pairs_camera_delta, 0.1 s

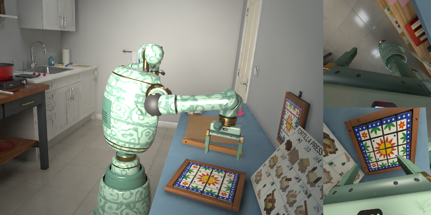R 235 178 999, -7 96 26, -92 -16 36, 110. L -62 -126 1971, -7 96 27, 44 27 -86, 110. Base. Camera 569, 7 -96 -26

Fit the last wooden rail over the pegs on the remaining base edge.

done
